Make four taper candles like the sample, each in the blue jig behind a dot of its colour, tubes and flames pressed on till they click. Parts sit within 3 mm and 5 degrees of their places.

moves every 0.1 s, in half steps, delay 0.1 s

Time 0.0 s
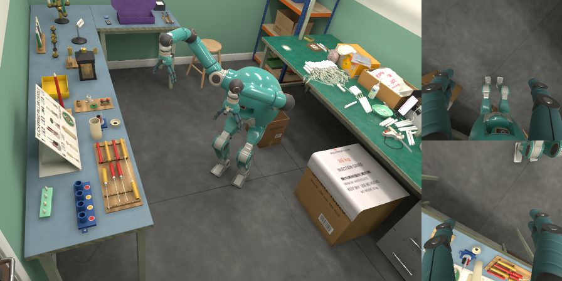C543 R465758659500600500586500449126t500425646i512574647m488574647e497717724 L560758564500600500414500550126t500575645i512426647m488426647e631722575

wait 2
R500502500 L500502500
Re499494501 Le501496499
Re497490503 Le503490497
Re496486504 Le504488499
Re496486504 Le503488497
Re496484504 Le504486499
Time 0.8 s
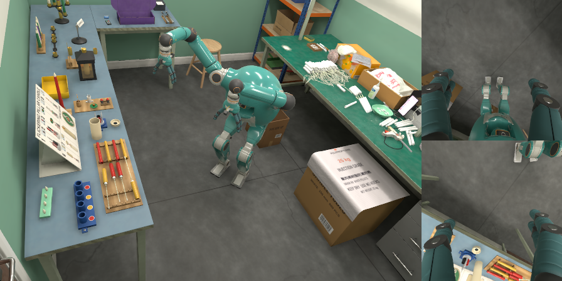C543 R465758659500600500586500449126t500425646i512574647m488574647e497714725 L560759564500600500414500550126t500575645i512426647m488426647e631719574

Re494482505 Le506482497
Re494478505 L500502500e506480497
R500502500e494476505 Le506480497
Re493476507 Le504478496
Re491474505 Le504476496
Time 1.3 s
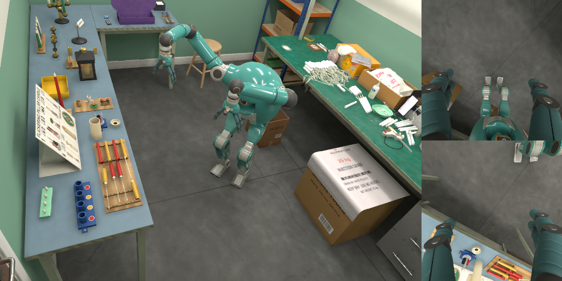C543 R465758659500600500586500449126t500425646i512574647m488574647e495709727 L560759564500600500414500550126t500575645i512426647m488426647e633714574

Re491474505 Le506474497
R499502499e493474504 Le504474499
Re493474504 Le503476497
Re493474504 Le503476497
Re493472504 Le501476499
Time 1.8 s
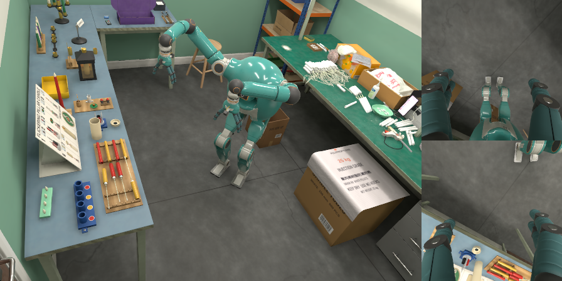C543 R464758659500600500586500449126t500425646i512574647m488574647e494703728 L560759563500600500414500550126t500575645i512426647m488426647e634709573

Re491474502 L500502500e501474499
Re491474502 Le501472501
Re491474502 Le501474501
Re490474501 Le500474503
Re492470500 Le498472504
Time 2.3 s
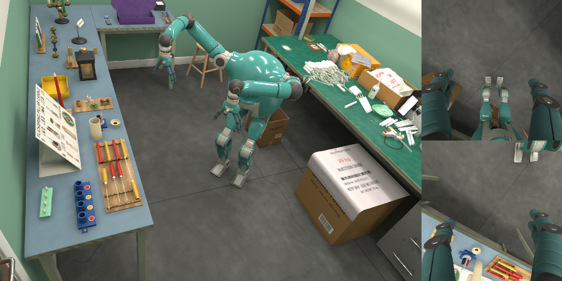C543 R465758659500600500586500449126t500425646i512574647m488574647e492696729 L560759563500600500414501550126t500575645i512426647m488426647e634702573

R500500500e497462497 Le498470507
Re502456493 L500500500e498472507
R501498499e505454490 Le497474508
Re506456489 L500500500e497478508
Re506462489 Le497482508
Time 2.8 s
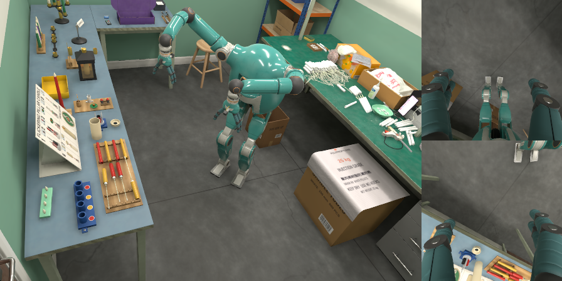C543 R465758659500600500586500449126t500425646i512574647m488574647e491685728 L560759564500600500414501550126t500575645i512426647m488426647e633694575

Re506470492 L500498500e498486507
R500498500e506476492 Le500488506
Re504482496 L500496500
R499496499
hold
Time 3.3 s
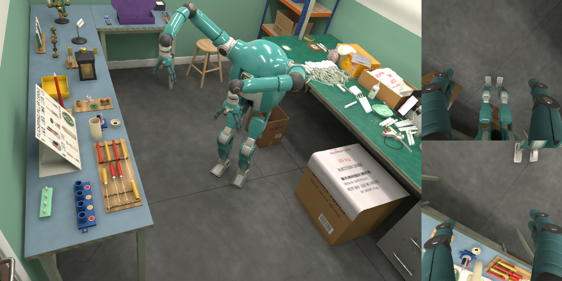C543 R465758659500600500586500449126t500425646i512574647m488574647e493677725 L560759563500600500414501550126t500575645i512426647m488426647e633691577

hold
R500496500 L500496500
hold
hold
E500524
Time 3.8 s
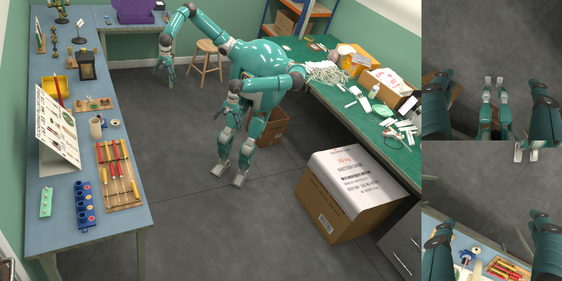C543 R465758659500600500586500449126t500425646i512574647m488574647e493677725 L560759564500600500414500550126t500575645i512426647m488426647e633690577

hold
hold
hold
hold
hold
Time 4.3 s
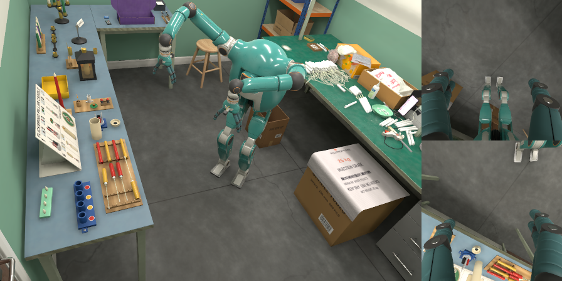C543 R465758659500600500586500449126t500425646i512574647m488574647e493677725 L560759564500600500414500550126t500575645i512426647m488426647e633690577

hold
E488508
E462523
E430542
E407555
E403557
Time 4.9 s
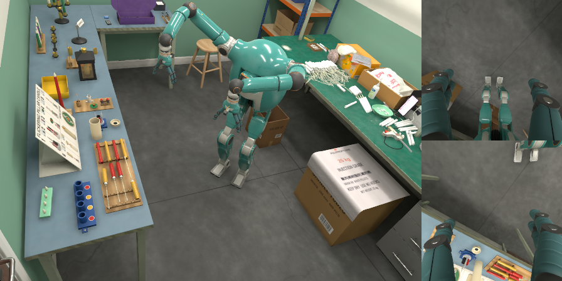C543 R465758659500600500586500449126t500425646i512574647m488574647e493677725 L560759564500600500414500550126t500575645i512426647m488426647e633690577

E421546
hold
hold
hold
hold
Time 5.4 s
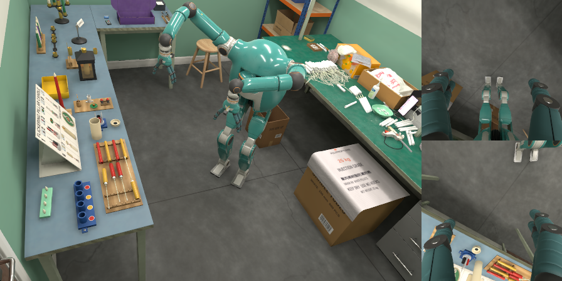C543 R465758659500600500586500449126t500425646i512574647m488574647e493677725 L560759564500600500414500550126t500575645i512426647m488426647e633690577

hold
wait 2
E504501
E520501
E547500
E580500
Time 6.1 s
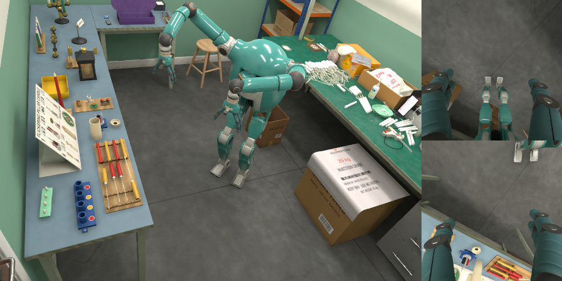C543 R465758659500600500586500449126t500425646i512574647m488574647e493677725 L560759564500600500414500550126t500575645i512426647m488426647e633690577

E610500
E634500
E651500
E658500
E655500
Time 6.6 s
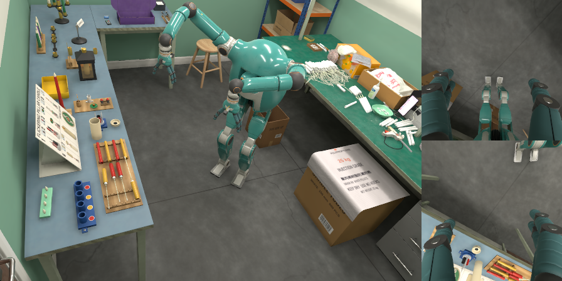C543 R465758659500600500586500449126t500425646i512574647m488574647e493677725 L560759564500600500414500550126t500575645i512426647m488426647e633690577

E642500
E620500
E591500
E557500
hold
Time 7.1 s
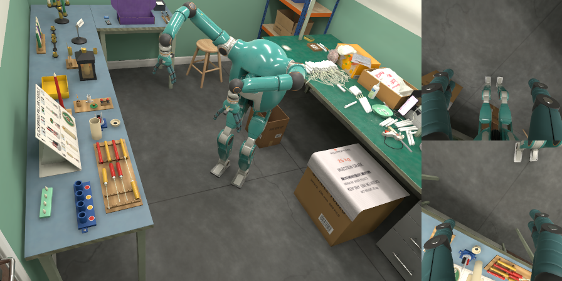C543 R465758659500600500586500449126t500425646i512574647m488574647e493677725 L560759564500600500414500550126t500575645i512426647m488426647e633690577

hold
hold
hold
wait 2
R505494505502500500500t500502500i500498500m500498500 L507502497500504500500t500497500i500503500m500503500
R512488514506502503500t500511500i500489500m500489500 L515504492500508500500t500489500i500511500m500511500
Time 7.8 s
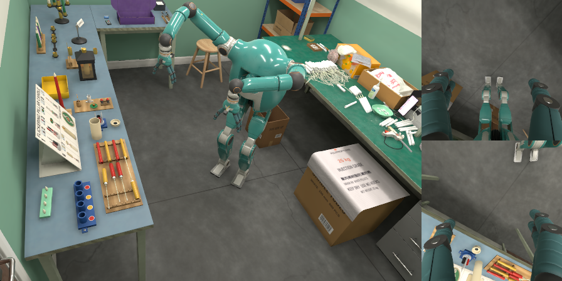C543 R465758659500600500586500449126t500425646i512574647m488574647e493677725 L560759564500600500414500551126t500575645i512426647m488426647e633690577

R526476527511502504500t500512500i500488500m500488500 L529508485498516500500t500488500i500512500m500512500
R541464535513504504500t500510499i500489499m500489499 L541512476496522499500t500490500i500511500m500511500
R549458537513506506500t500507499i500490499m500490499 L556518469494530499500t500492500i500511500m500511500
R549462535511508506500t500506500i500489500m500489500e525474522 L565520464492536499500t500494500i500511500m500511500
R538472525509506506500t500506500i500488500m500488500e522476514 L567522463492538499500t500494500i500511500m500511500
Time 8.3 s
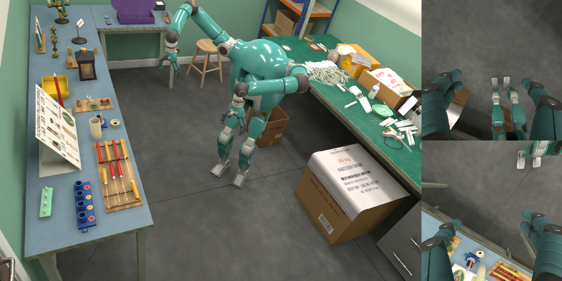C543 R472751666496600509584508447102t500439645i512558647m488558647e496674731 L569761559501600497423502564103t500561646i512441647m488441647e641691574

R524484514506504503500t500506500i500487500m500487500e513486506 L567522463492538499500t500494500i500511500m500511500
R509494508t500507500i500488500m500488500 L568522461492538499500t500493500i500511500m500511500
Rt500508500i500488500m500488500 L565518462494536499500t500492500i500511500m500511500
Rt500509500i500488500m500488500 L558518467494532499500t500492500i500512500m500512500
Rt500509500i500488500m500488500 L549516474494528499500t500491500i500512500m500512500
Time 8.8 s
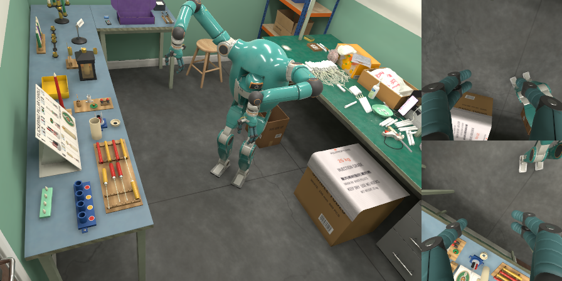C543 R478746670494599513582513444075t500449646i512541647m488541647e499671733 L587767549499600490450508586076t500551646i512458647m488458647e658693572

Rt500509500i500488500m500488500 L534510481496520499500t500491500i500512500m500512500
Rt500509500i500488500m500488500 L520506489498512500500t500491500i500512500m500512500
R500500500t500512500i500495500m500495500 L509502495t500489500i500506500m500506500e504492503
Rt500512500i500495500m500495500 Lt500488500i500506500m500506500e498492502
Rt500512500i500497500m500497500 Lt500487500
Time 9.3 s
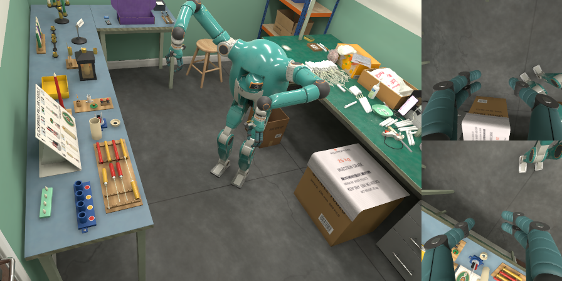C543 R478746670494599513582512444044t500463646i512524647m488524647e499671733 L596770544498599487465511593046t500537646i512474647m488474647e666694572

Rt500505500i500499500m500499500 L500502500t500497499i500504499m500504499
Rt500507498i500493498m500493498 Lt500489496i500510497m500510497
Rt500503500i500499500m500499500 Lt500496499i500503499m500503499
Rt500507498i500496499m500496499 Lt500488497i500506498m500506498 B502500498
Rt500515495i500490497m500490497 Lt500501501i500495501m500495501 B508501492
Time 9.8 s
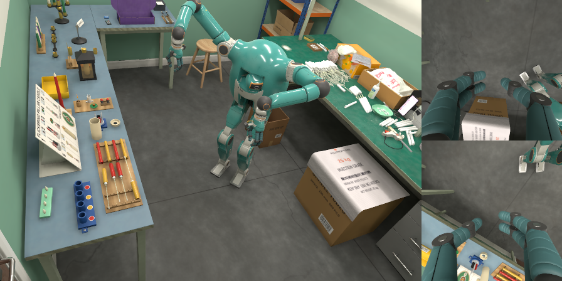C543 R478746670494599513582512444027t500475645i512519646m488519646e499671733 L596769544498599487465511593023t500523644i512483645m488483645e666694572

Rt500501500i500499500m500499500 Lt500502501 B518501484
Rt500497502i500504501m500504501 Lt500504502 B528502475
Ri500507502m500507502 L497504495500500498500i500498501m500498501 B536502467
B544502460
B551502453
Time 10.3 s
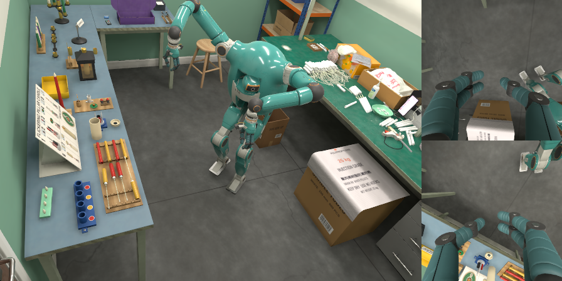C543 R472746670495599513578512439023t500479645i512519646m488519646e497671732 L580770536497599487471511595028t500523645i512478646m488478646e652694559

B557502448
B563502443
B567502439
B569502437
L498500500 B570502436
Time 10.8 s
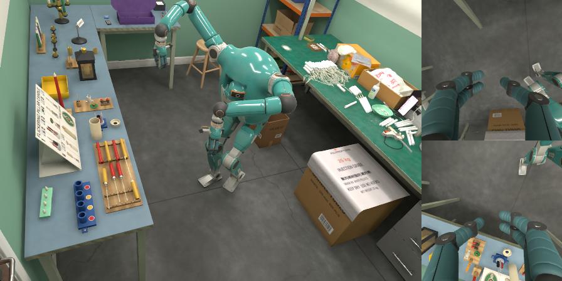C543 R454746672498599514564512424026t500478645i512521646m488521646e491671728 L534770520495599488491511599028t500523645i512478647m488478647e608693528

B569501436
B568501437
B566502439
B563502443
B557502448
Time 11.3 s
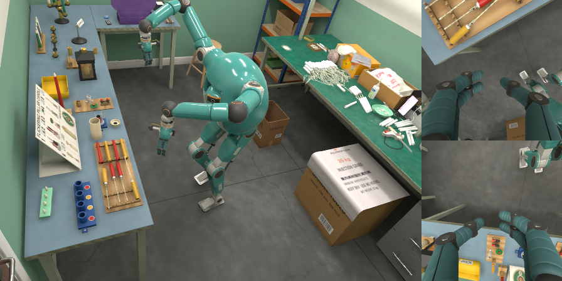C543 R434746680501599514545512411026t500478645i512521646m488521646e483671725 L475770513493599490514511598028t500523645i512478647m488478647e550694503

B551502453
B544502459
B536502467
B527501475
B518501483
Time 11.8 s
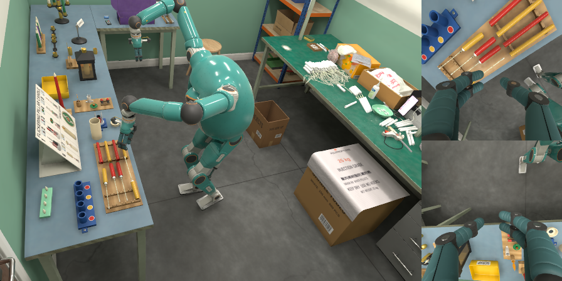C543 R420747688504599514528512405026t500478645i512521646m488521646e476671725 L431770517491599491531511594028t500523645i512478647m488478647e501694494

B508501492
hold
R504498500
hold
hold
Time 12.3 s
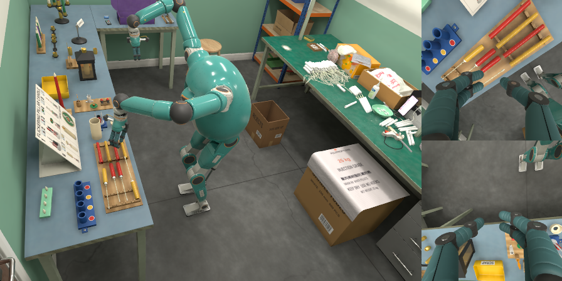C543 R419746690504599514526512404026t500478645i512521646m488521646e476671725 L427769518491599491533512594028t500523645i512478647m488478647e498693494

hold
hold
hold
L504502495500504500500
L506504487500508500500
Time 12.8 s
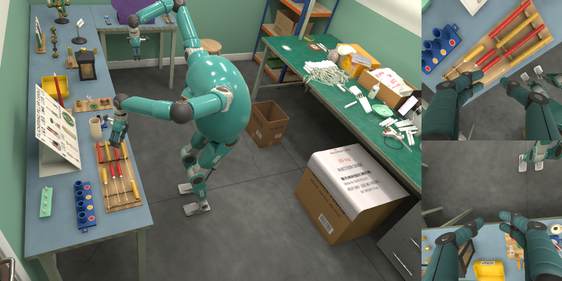C543 R419746690504599514526512404026t500478645i512521646m488521646e475671724 L427770518491599491533512594028t500523645i512478647m488478647e498694494

L512508477498512501500
L520512467497520502500
L526516454496526500500
L530518445496532500500
L532522441496534500500
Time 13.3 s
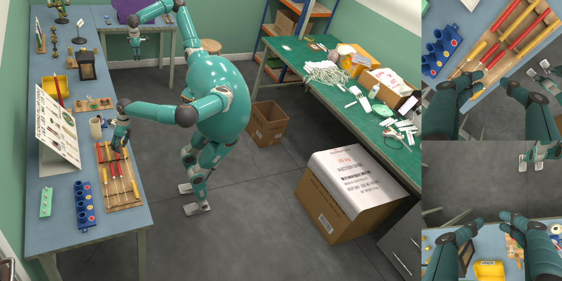C543 R419746690504599514526512404026t500478645i512521646m488521646e475671724 L431772511489599491547514587028t500523645i512478647m488478647e504695489

L534522440497536502500
L535522437497536502500
L533520438496536500500
L534520440496536500500e542502484
L534522440496534500500
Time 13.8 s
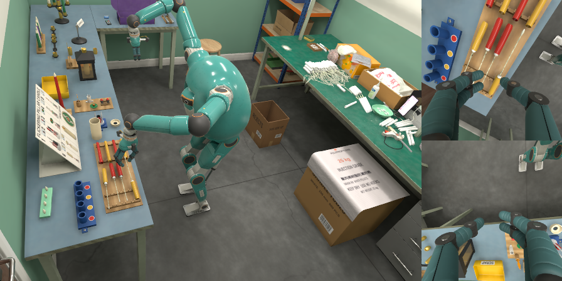C543 R419746690504599514526512404026t500478645i512521646m488521646e475671724 L440778494485598491572517567028t500523645i512478647m488478647e517698482

L531520439495534503500
L531524442495534503500
L522534454496526500500
L510544471497516499500
L502540487
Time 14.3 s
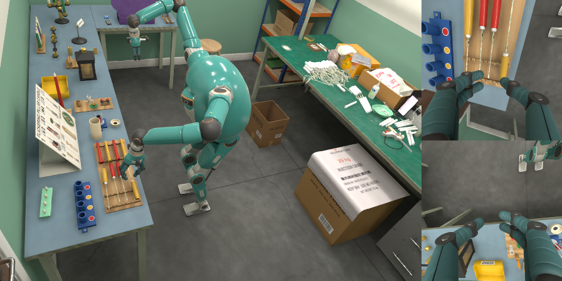C543 R419746690504599514526512404026t500478645i512521646m488521646e476671724 L448785479482598492588520542028t500523645i512478647m488478647e528700479

L498528497
L497514499
hold
hold
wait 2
L505506501
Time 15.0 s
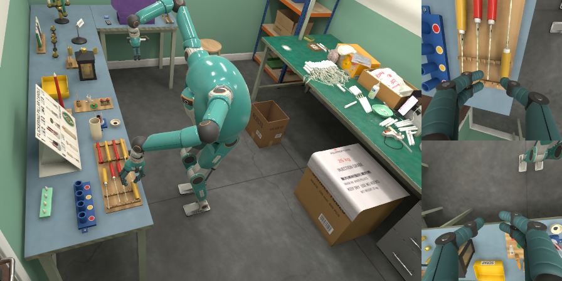C543 R419746690504599514526512404026t500478645i512521646m488521646e475671724 L448791478481598492590520539028t500523645i512478647m488478647e526703479

L513516502500496500500
L522532501500492500500
L529544501500492500500
L527550503502492499500
L519548500502494499500
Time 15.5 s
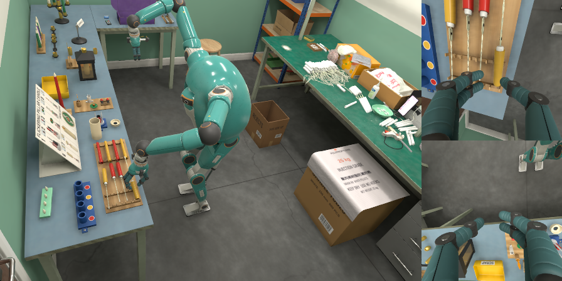C543 R419746690504599514526512404026t500478645i512521646m488521646e475671724 L453798478482598492588520544028t500523645i512478647m488478647e528704478

L507546500500496500500e488514500
L499542498e480512502
L495534499
L497524499
L500512500
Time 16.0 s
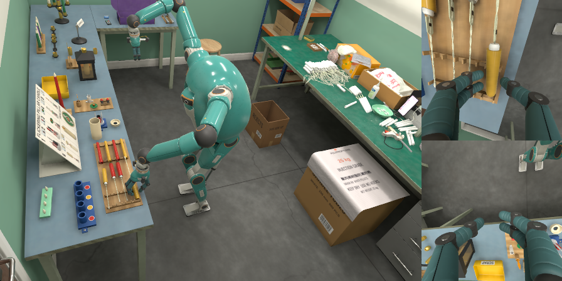C543 R419746690504599514526512404026t500478645i512521646m488521646e475671724 L454809478482598491587520546028t500523645i512478647m488478647e525708478

L500504500
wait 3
Lt500495500i500505500m500505500
hold
Lt500495500i500505500m500505500
Lt500495500i500505500m500505500
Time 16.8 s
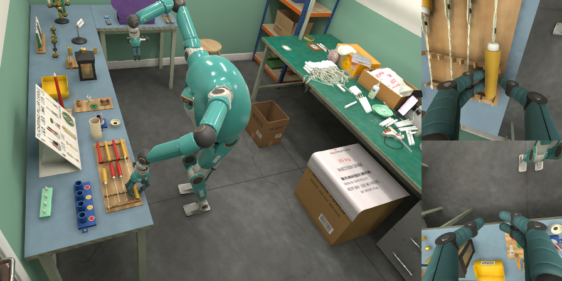C543 R419746690504599514526512404026t500478645i512521646m488521646e475671724 L454810478482598491587520546022t500520645i512481647m488481647e524709478

Lt500500501i500502500m500505500
Lt500497499i500502499m500502499
Lt500493497i500505498m500505498
Lt500488495i500508497m500507497
L500500500m500508497
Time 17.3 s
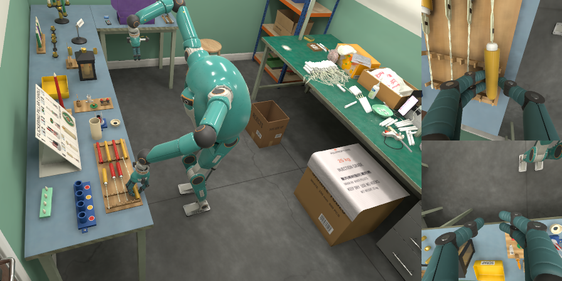C543 R419746690504599514526512404026t500478645i512521646m488521646e475671724 L454810478482598491587520546017t500518646i512483647m488483647e524709478

L500498500496502498500t500489496i500509497m500509497
L498498501490504494500
L497496502484504493500
L497496502482506492500
L497494502480506491500
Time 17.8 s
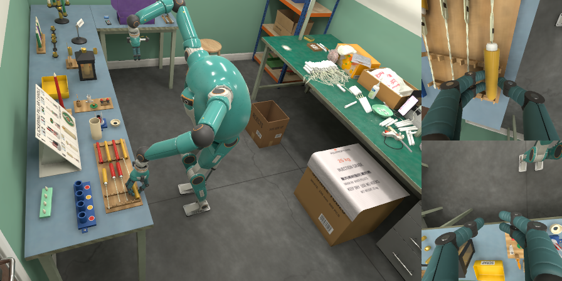C543 R419746690504599514526512404026t500478645i512521646m488521646e475671724 L454810478486598484589520542016t500517645i512484647m488484647e522709479

L499496498484504493500
L503498489491502496500
L507500484496502498500
L508500482
L508502482
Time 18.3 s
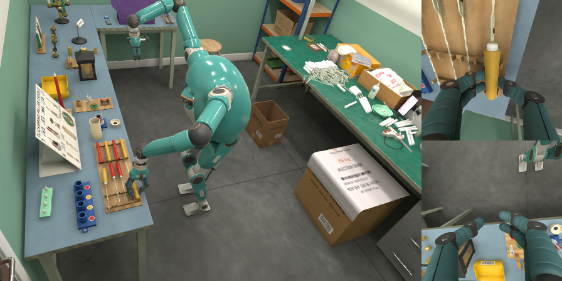C543 R419746690504599514526512404026t500478645i512521646m488521646e475671724 L454809475489596475591520537016t500517645i512484646m488484647e519708480

L508502482
L506502487
hold
hold
hold
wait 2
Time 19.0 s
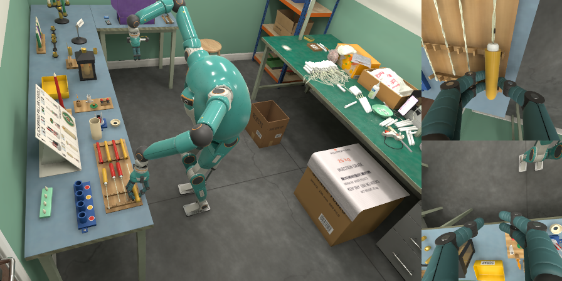C543 R419746690504599514526512404026t500478645i512521646m488521646e475671724 L455809472490596475591520537016t500517645i512484646m488484647e521708479

L502500499
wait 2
Lt500495499i500504499m500505499
Lt500501500i500501500m500501500
Lt500501500i500498500m500499500
Lt500502500i500497500m500497500
Lt500503500i500496500m500496500
Lm500496500
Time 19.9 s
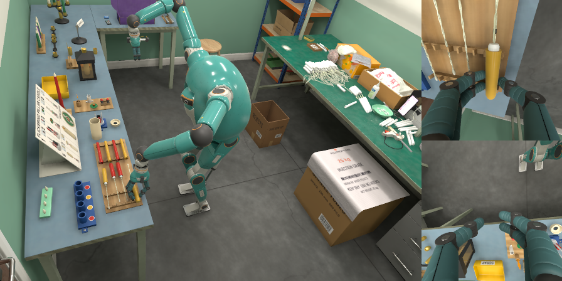C543 R419746690504599514526512404026t500478645i512521646m488521646e475671724 L456809472490596475591520537020t500519646i512482647m488482647e521708479

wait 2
Li500499500
Lt500501500
L499500503
L498500508
L493500516498500501500
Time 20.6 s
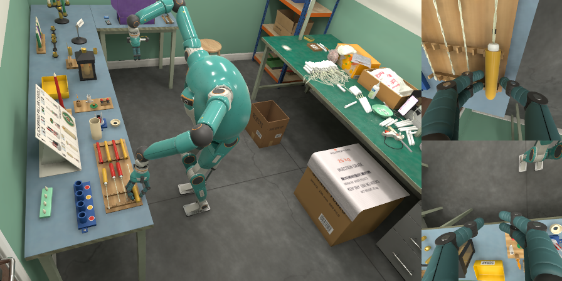C543 R419746690504599514526512404026t500478645i512521646m488521646e475671724 L456809473490596475591519537027t500522646i512479647m488478647e521708479

L491500524
L491500524
L492500518
L495500512
hold
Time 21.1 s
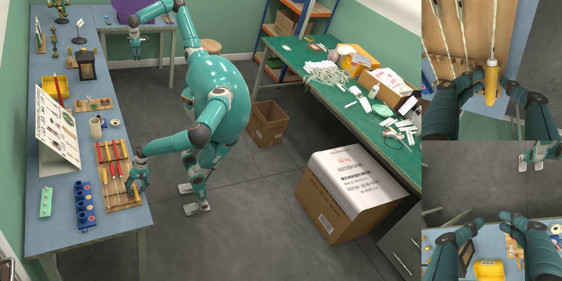C543 R419746690504599514526512404026t500478645i512521646m488521646e475671724 L454809478489596474591520537027t500523646i512479647m488478647e518709480

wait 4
Lt500494500i500506500m500506500
hold
Lt500494500i500506500m500506500
Lt500494500i500501500m500502500
Lt500495498i500504498m500505498
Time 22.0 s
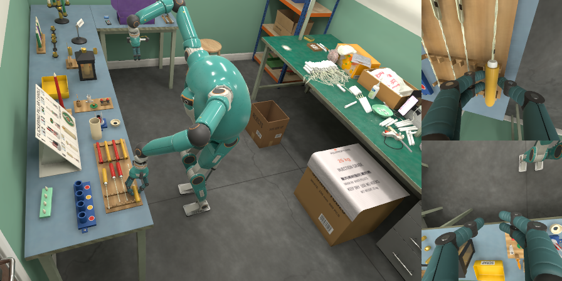C543 R419746690504599514526512404026t500478645i512521646m488521646e475671724 L453809478489596474591520537019t500518646i512483647m488482648e518709480

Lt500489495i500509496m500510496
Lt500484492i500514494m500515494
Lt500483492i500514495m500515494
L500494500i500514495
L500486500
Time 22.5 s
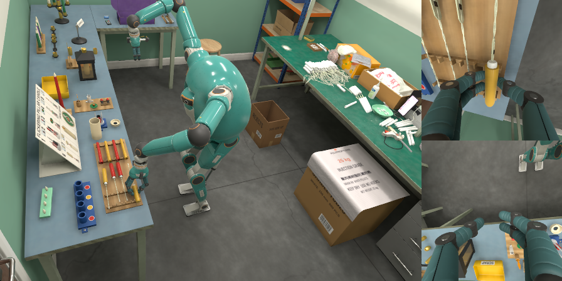C543 R419746690504599514526512404026t500478645i512521646m488521646e475671724 L454809478489596474591520537015t500516645i512484646m488483647e518709480

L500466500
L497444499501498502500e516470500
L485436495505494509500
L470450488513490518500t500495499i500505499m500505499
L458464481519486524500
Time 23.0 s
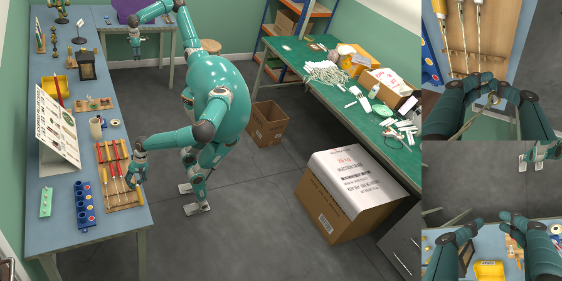C543 R419746690504599514526512404026t500478645i512521646m488521646e475671724 L451798478486596476589523540000t500503640i512495643m488494642e522704480

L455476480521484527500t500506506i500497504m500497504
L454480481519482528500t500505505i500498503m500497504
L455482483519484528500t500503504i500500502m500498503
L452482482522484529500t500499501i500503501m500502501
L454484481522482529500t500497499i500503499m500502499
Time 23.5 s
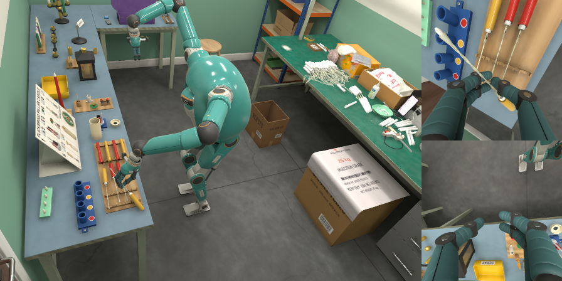C543 R419746690504599514526512404026t500478645i512521646m488521646e476671724 L439791473464593490574535558000t500507645i512493646m488493646e526704479

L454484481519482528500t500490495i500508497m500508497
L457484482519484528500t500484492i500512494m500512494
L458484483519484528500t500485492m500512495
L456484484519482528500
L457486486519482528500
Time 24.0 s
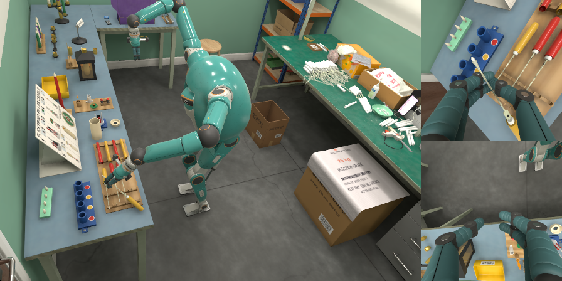C543 R419746690504599514526512404026t500478645i512521646m488521646e476671724 L426787468442582499553539575000t500502644i512496645m488497645e527708478

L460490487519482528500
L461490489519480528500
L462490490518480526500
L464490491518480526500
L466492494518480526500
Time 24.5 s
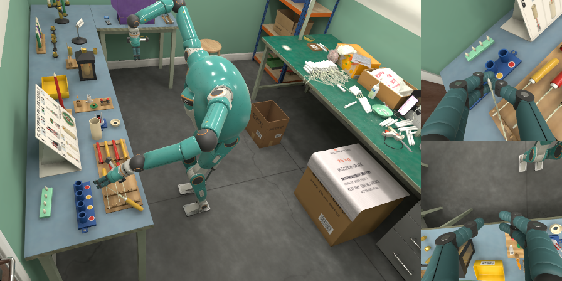C543 R419746690504599514526512404026t500478645i512521646m488521646e476671724 L415783465424565499529535589000t500502644i512496645m488497645e526713477

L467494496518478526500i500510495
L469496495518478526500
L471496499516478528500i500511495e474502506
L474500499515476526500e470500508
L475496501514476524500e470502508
